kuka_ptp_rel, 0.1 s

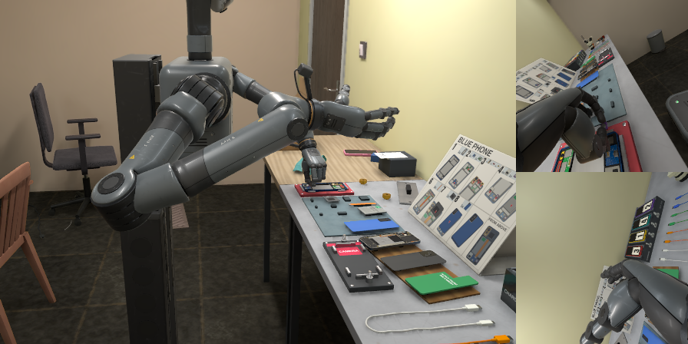R joints -36 50 43 143 -98 32 -72, 433 -251 432, 61 77 17, 76 -51 -42, 96, tips 17 -13 122, 29 106 123, 6 107 125, -18 107 121. L joints -3 89 -25 115 124 -41 -70, 405 314 36, 2 -13 -99, -36 92 -13, 1, tips 17 -33 107, 25 -56 109, 6 -44 66, -13 -41 59. Torso joints 728. Base. Camera 160 -1278 610, 3 95 -31, 100 -3 1

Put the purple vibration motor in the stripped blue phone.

R: PTP_REL {A1 0.00, A2 0.00, A3 0.02, A4 0.04, A5 -0.05, A6 0.01, A7 0.06}
L: PTP_REL {A1 -0.66, A2 -0.46, A3 0.56, A4 -1.15, A5 0.98, A6 -0.83, A7 -1.64}
L: GRIP(0.1)
